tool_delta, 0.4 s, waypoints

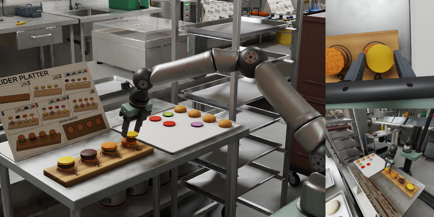R -118 650 1649, -24 94 24, 71 0 70, 50. Camera 725, 0 32 95, 100 0 0

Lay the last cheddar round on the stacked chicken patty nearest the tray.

R496489509500500500499
